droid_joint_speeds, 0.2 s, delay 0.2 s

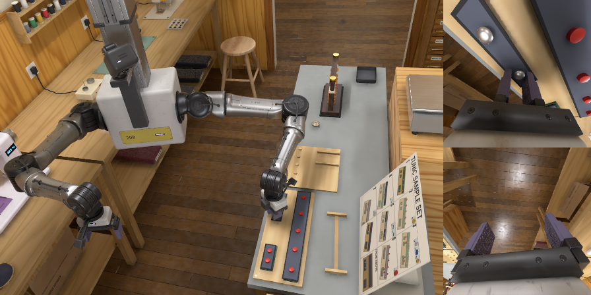R joints 98 21 -87 83 97 -97 62, 576 -71 237, 0 0 -100, 0 -100 0, 94. L joints 34 84 -48 112 80 -79 146, 389 486 34, 0 0 -100, 88 48 0, 23. Torso joints 237. Base. Camera 1348 426 1243, -74 -8 -66, 1 99 -12

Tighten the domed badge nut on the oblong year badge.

[0.00, 0.00, 0.00, 0.00, 0.00, 0.00, 0.00, 0.00, -0.01, 0.00, 0.01, -0.01, -0.01, 0.01, 0.13, 0.87, 0.000, 0.000, 0.000, 0.00]
